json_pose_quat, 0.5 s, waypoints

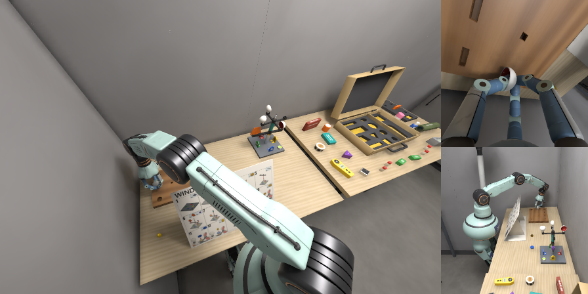R 434 419 60, -33 -2 -94, -94 -5 33, 2, tips 0 -10 146, 7 5 146, -6 5 146. Base. Camera 43 189 771, 60 -17 -78, -27 -96 0
{"arm": {"position": [0.434, 0.419, 0.060], "rotation": [0.121, 0.715, -0.679, -0.113], "gripper": 0.002, "thumb": [0.000, -0.010, 0.146], "index": [0.007, 0.005, 0.146], "middle": [-0.006, 0.005, 0.146]}, "base": [0.000, 0.000, 0.000]}

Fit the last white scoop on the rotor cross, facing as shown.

{"arm": {"position": [0.438, 0.412, 0.100], "gripper": 0.000, "thumb": [0.000, -0.002, 0.142], "index": [-0.003, -0.002, 0.140], "middle": [0.004, -0.002, 0.139]}}
